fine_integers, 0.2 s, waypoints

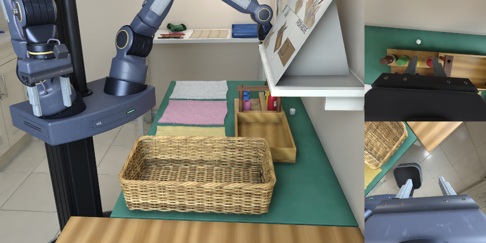R 377 -340 277, 0 0 -100, 1 -100 0, 70. L 498 515 179, 26 19 -95, 58 -82 0, 40. Base. Camera 1233 -805 611, -63 67 -39, 74 67 -4
37653,-33985,27658,31390,84,61,7036,49793,51460,17934,-28654,-9055,-4680,3975,0,0,0

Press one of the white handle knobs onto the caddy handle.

37656,-33970,27650,31374,84,41,7036,50895,54700,16107,-29182,-9163,-3202,3975,-4,-4,-4
